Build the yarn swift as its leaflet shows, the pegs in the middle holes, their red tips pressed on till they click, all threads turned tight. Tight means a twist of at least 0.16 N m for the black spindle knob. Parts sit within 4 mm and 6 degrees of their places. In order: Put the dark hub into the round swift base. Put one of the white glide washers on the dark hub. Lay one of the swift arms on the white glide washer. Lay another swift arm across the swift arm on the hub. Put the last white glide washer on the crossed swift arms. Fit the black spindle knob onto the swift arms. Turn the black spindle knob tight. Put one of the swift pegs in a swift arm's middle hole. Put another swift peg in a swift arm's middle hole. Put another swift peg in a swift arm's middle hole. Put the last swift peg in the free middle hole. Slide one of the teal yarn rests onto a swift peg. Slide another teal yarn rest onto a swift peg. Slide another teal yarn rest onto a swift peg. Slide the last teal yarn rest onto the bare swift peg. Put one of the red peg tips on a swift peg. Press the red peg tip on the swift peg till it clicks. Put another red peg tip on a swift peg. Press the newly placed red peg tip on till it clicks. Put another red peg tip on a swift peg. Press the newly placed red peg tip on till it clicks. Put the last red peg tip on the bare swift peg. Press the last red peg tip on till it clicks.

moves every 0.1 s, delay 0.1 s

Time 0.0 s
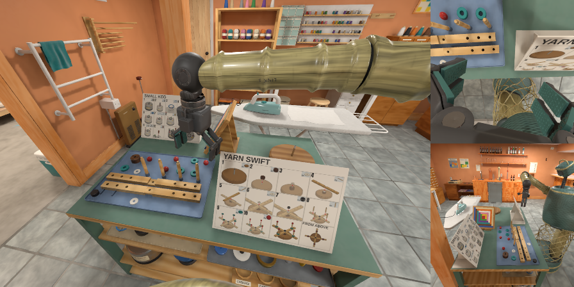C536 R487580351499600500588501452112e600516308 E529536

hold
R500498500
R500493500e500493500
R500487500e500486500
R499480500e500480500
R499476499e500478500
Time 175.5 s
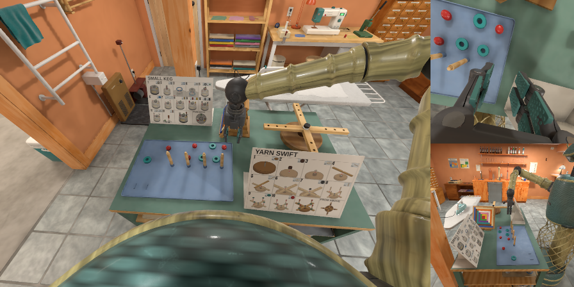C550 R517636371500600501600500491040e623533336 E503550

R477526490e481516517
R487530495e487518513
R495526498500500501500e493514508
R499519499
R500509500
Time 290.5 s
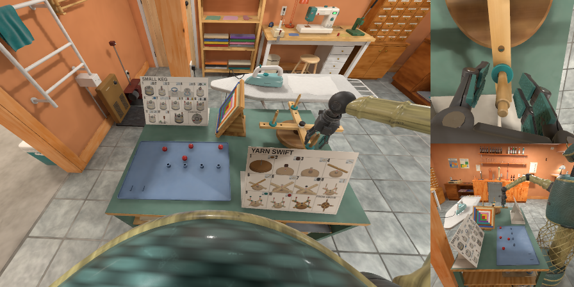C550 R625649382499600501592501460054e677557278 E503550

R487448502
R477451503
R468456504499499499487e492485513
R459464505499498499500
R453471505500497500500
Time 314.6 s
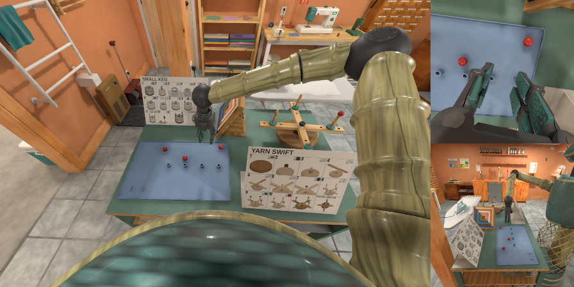C550 R485647381500600500598500482041e592542353 E503550

R449515496500495500500
R451521496501495500500
R459531497501496501500
R468540497
R481543498
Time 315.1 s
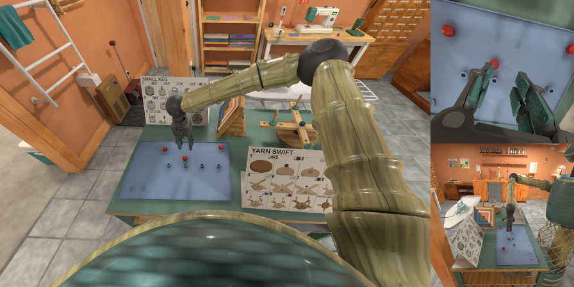C550 R462661379500600500599500489041e569552360 E503550

R491539499
R497529500
R500520500
R501510500
hold
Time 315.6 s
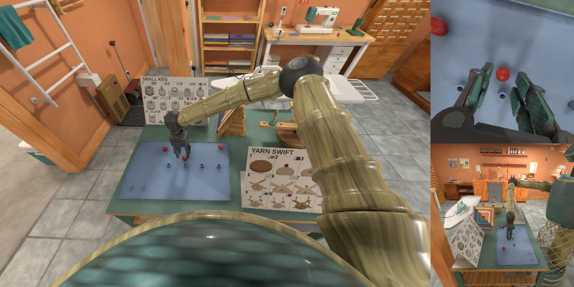C550 R459675379500600500599500489041e564561361 E503550

hold
hold
hold
R501500500
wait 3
R500505500500498500500
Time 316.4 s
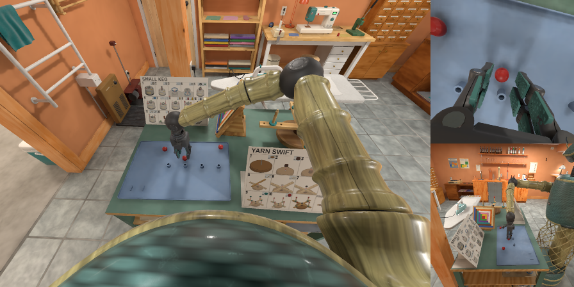C550 R459675379500600500599500489041e564561361 E503550

R500511500500496500500
R500515499
R500515500500498500500
R500513500
R500511500
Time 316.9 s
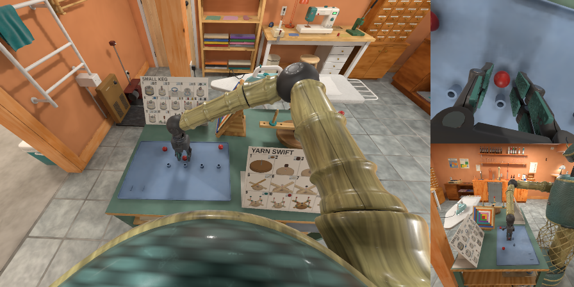C550 R459682379500600500600500494041e563565361 E503550

R500506500
hold
hold
R500500499500500500460
hold
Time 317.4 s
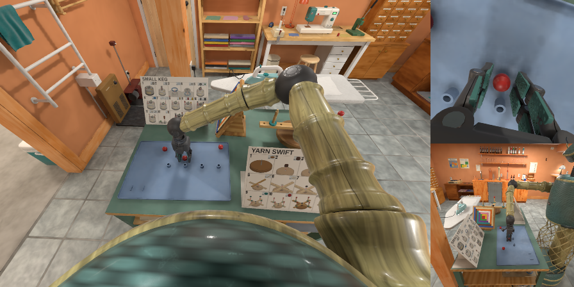C550 R459683379500600500600500494036e563566362 E503550

hold
hold
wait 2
R499492500
R500482500
R503470500
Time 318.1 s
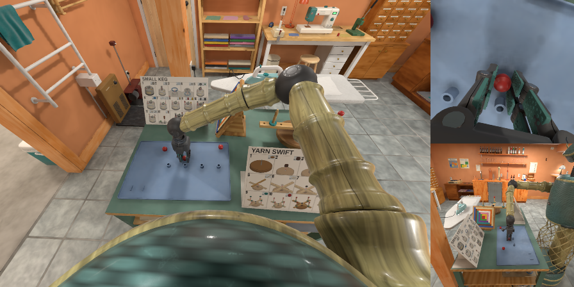C550 R459681379500600500600500494026e563564361 E503550

R508461501
R517457501
R527457501499501499500
R538463502499502499500
R547471502500503500500
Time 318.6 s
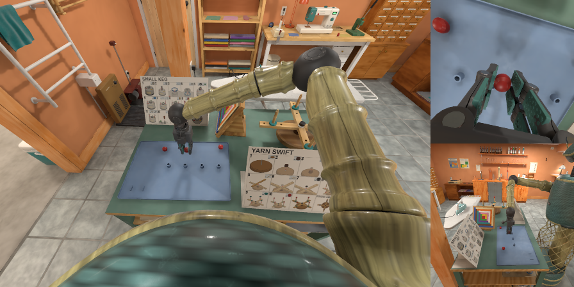C550 R468660379500600500600500493026e577550358 E503550

R551478502500503500500
R553483502499503500500
R554485502499504499500
R554485502499504499500
R553484502500503499500
